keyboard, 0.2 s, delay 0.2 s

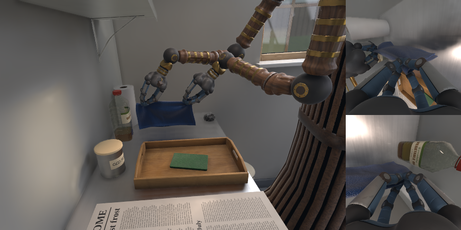R -173 329 1003, -56 82 -10, -69 -40 60, 2, tips 0 -10 178, 10 -1 181, -1 11 179, -16 4 178. L 58 330 1007, -70 71 8, 57 49 65, 4, tips 0 10 180, 8 0 182, -2 -14 181, -14 -5 179. Camera 504, -2 38 92, 100 6 0

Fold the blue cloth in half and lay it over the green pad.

R> d15 f2 s37 q1 j2 x2 L> d15 f3 s37 l1 x4
